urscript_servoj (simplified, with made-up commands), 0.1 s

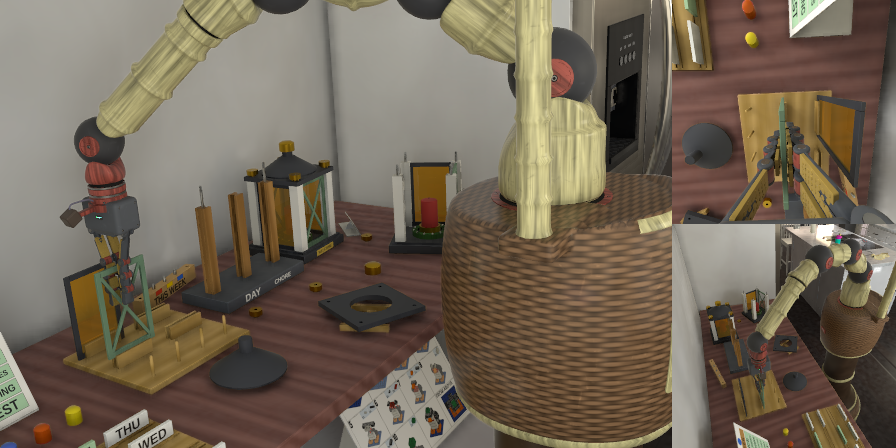R joints -27 50 24 57 0 48 115, 694 341 143, 1 0 -100, 100 4 1, 4. Torso joints 425. Base. Camera -476 1175 697, 60 -74 -31, -79 -61 -7
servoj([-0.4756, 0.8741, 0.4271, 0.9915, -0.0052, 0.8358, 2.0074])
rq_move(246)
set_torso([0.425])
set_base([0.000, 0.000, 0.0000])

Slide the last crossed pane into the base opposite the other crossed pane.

servoj([-0.4751, 0.8139, 0.4125, 1.0178, -0.0052, 0.8872, 2.0067])
rq_move(255)
set_base([0.000, 0.000, 0.0002])
